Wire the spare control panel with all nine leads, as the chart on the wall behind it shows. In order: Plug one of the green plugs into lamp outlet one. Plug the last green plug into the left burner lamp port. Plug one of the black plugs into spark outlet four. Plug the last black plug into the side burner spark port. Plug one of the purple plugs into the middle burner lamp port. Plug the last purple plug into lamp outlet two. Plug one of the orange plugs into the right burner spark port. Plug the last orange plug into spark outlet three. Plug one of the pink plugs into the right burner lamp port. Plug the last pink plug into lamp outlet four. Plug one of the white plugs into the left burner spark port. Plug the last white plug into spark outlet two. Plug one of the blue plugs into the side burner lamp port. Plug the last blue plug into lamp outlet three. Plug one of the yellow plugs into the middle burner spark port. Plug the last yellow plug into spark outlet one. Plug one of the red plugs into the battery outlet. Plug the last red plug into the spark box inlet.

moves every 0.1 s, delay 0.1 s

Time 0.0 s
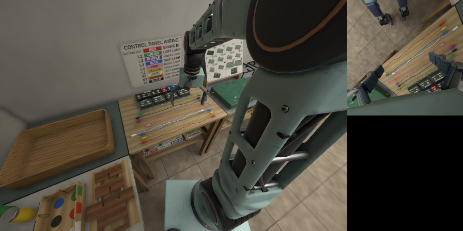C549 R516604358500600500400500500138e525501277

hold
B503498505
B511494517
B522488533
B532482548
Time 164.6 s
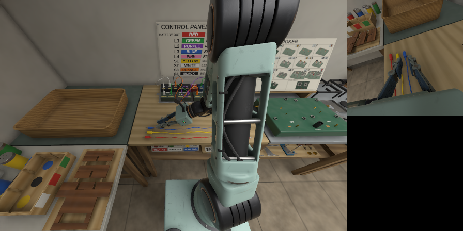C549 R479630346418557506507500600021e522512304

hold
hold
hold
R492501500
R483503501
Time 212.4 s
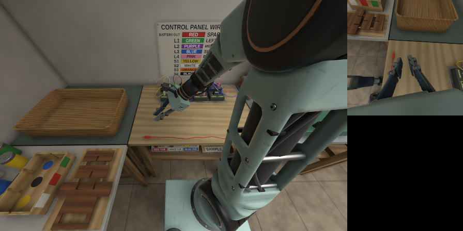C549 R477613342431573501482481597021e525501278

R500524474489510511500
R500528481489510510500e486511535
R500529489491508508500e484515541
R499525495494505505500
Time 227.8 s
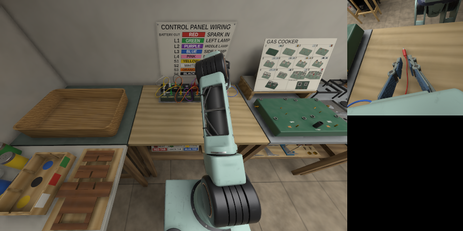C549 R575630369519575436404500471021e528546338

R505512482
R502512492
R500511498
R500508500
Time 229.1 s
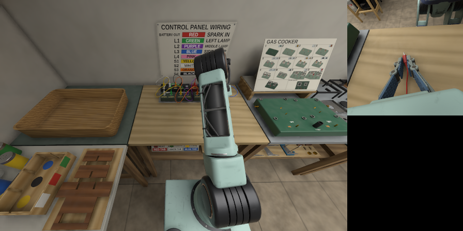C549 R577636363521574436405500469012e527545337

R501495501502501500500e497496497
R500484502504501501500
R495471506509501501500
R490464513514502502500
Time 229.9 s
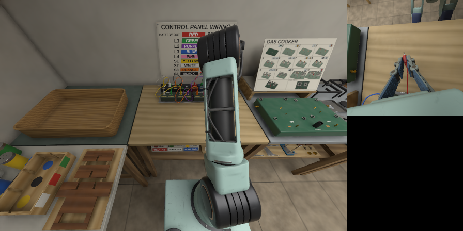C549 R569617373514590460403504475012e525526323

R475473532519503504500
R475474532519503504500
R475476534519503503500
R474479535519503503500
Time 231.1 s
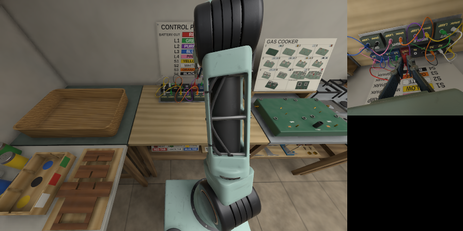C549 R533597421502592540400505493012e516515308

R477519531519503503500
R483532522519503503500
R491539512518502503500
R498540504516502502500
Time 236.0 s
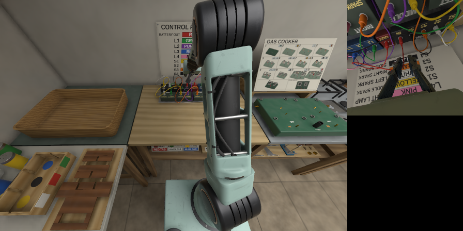C549 R524603433500574567400500501021e515514306

R502474456486501500500
R501482449486501500500
R500487452487500499500
R501492462489500499500
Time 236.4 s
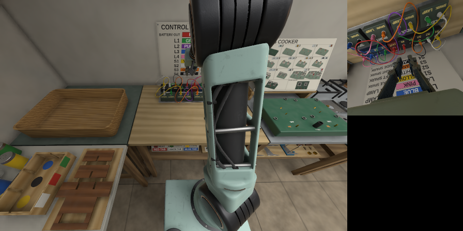C549 R524593414500585552400500501021e514508293

R501495473491500500500
R500499487
R500501496
hold
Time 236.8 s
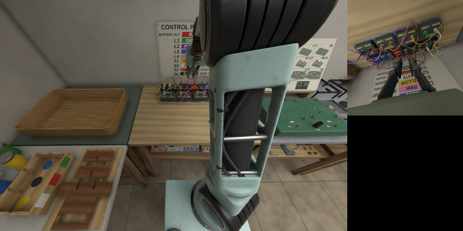C549 R524591406500589546400499501021e516506289

hold
hold
hold
hold
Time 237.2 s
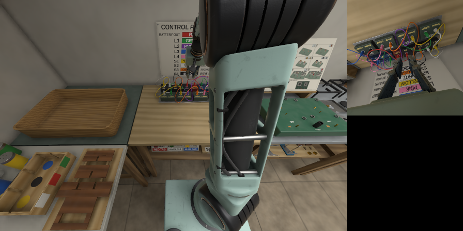C549 R524591406500589546400500501021e516506290

hold
hold
hold
hold
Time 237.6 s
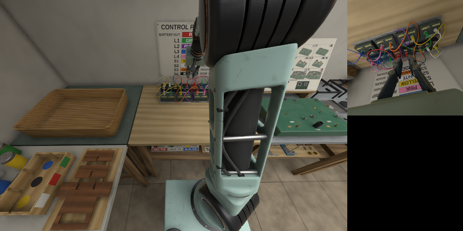C549 R524591406500589546400500501021e516506290

done
